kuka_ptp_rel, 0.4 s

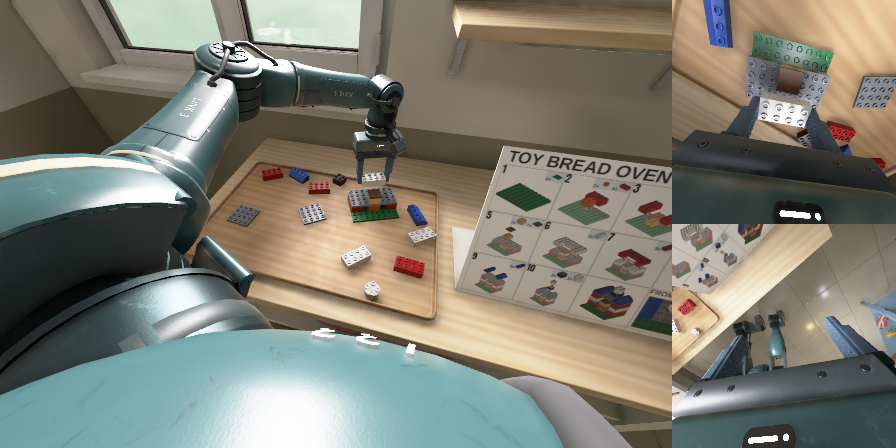R joints -21 137 35 106 -47 83 -143, 396 -264 329, 0 0 -100, 0 -100 0, 110. L joints 97 42 -111 68 -78 77 -109, 565 319 91, -1 -1 -100, -73 68 0, 62. Torso joints 369. Base. Head 40 48. Camera 90 51 495, 52 43 -74, 64 -77 0

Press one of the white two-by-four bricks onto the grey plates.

L: PTP_REL {A1 -0.36, A2 -0.09, A3 -0.03, A4 -0.09, A5 -0.11, A6 -0.35, A7 0.02}
L: GRIP(53.8)
